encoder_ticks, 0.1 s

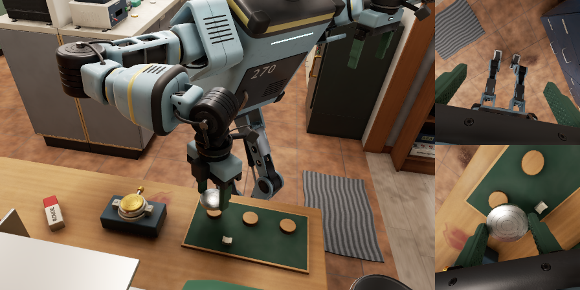R joints -27 97 53 116 94 -88 -66, 398 -442 94, 1 0 -100, 99 13 1, 57. L joints 141 26 -82 112 -60 98 -90, 359 70 276, 0 0 -100, 0 -100 0, 110. Torso joints 427. Base. Camera 779 -717 600, -63 47 -62, 58 82 3
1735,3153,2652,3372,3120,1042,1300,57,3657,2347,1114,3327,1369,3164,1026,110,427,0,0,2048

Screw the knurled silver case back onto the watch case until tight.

1783,3054,2660,3377,3087,960,981,47,3657,2347,1114,3327,1369,3165,1026,110,427,0,0,2048
